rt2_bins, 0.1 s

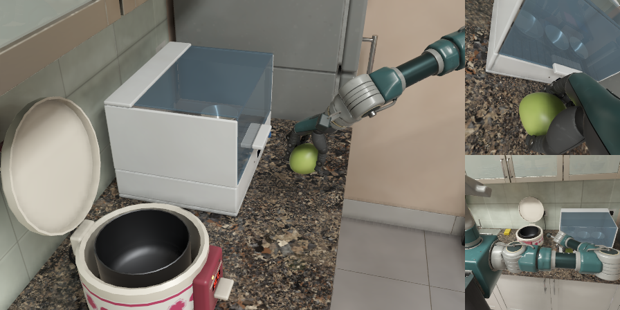R 418 -373 1065, 1 0 -100, 88 -48 1, 63, tips 15 15 125, 21 97 127, 4 90 125, -13 92 122, -27 93 108. Camera 337 584 1687, 22 -81 -54, -97 -26 0

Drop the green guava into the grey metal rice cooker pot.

0 136 143 134 128 128 129 126 128 128 128 128 128 128 128 128 128 128 128 128 128 128 128
